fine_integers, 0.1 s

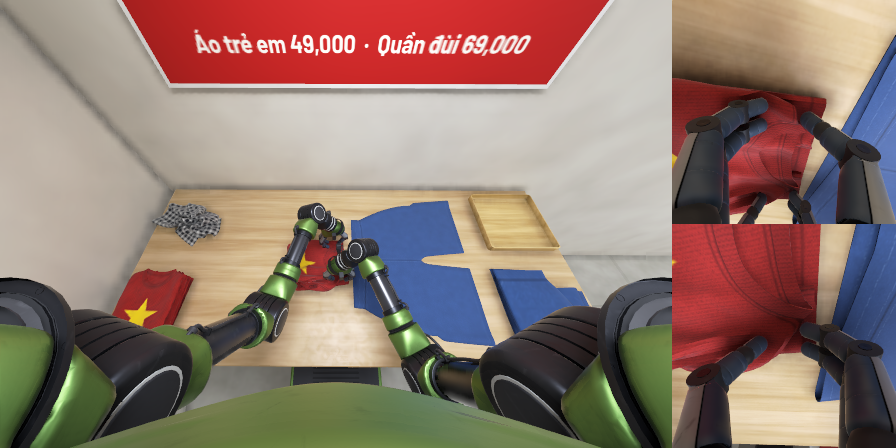R 398 -13 832, 1 0 -100, 14 -99 0, 34, tips 0 -26 145, 12 25 146, -12 25 146. L 549 12 829, 0 0 -100, 14 -99 0, 34, tips 0 26 146, 12 -25 147, -12 -25 147. Base. Head 0 57. Camera 103 0 1678, 54 0 -84, 0 -100 0
39782,-1275,83170,-31314,-2163,-162,3406,0,-2633,14545,1152,2468,14625,-1151,2497,14638,54891,1194,82914,-31341,-2138,45,3352,0,2590,14572,1152,-2475,14661,-1152,-2468,14652,0,0,0,-2,10009

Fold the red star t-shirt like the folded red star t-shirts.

39767,-1183,82616,-31314,-2159,-177,2887,0,-2033,14345,1152,2068,14525,-1151,2097,14538,54878,1285,82344,-31343,-2139,30,2807,0,2090,14372,1151,-2075,14561,-1152,-2068,14552,-1,4,0,-2,10009
